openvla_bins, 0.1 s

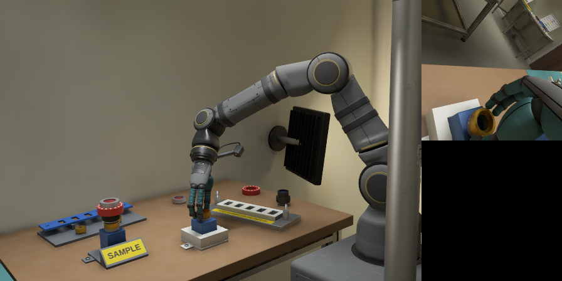R -19 164 1060, 4 98 19, -34 19 -92, 40, tips 12 13 104, 18 65 105, 3 65 105. Base. Camera 428, -4 -98 -18

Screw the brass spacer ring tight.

128 128 128 126 88 121 127 128 128 128 128 128 128 128 128 128 128 128 128
